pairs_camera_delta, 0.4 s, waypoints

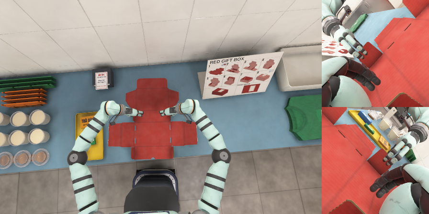R 37 46 1134, -17 21 96, -99 -2 -17, 45, tips 13 10 105, 18 67 106, 3 68 105. L -149 50 1133, 17 21 96, -98 5 17, 45, tips 12 -10 105, 18 -67 105, 3 -68 106. Base. Camera 1990, 0 -21 -98

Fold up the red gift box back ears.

R: position x=-37 y=+5 z=+22 rotation rx=-0.1 ry=-1.9 rz=+0.9 grip=-2 thumb thumb_x=+0 thumb_y=+2 thumb_z=+0 index index_x=+0 index_y=+0 index_z=+0 middle middle_x=+0 middle_y=+0 middle_z=+0 | L: position x=+37 y=+4 z=+23 rotation rx=-0.1 ry=+2.0 rz=-0.4 grip=-1 thumb thumb_x=+0 thumb_y=-1 thumb_z=+0 index index_x=+0 index_y=+0 index_z=+0 middle middle_x=+0 middle_y=+0 middle_z=+0 | base forward=+0 left=+0 turn_left=+0.0
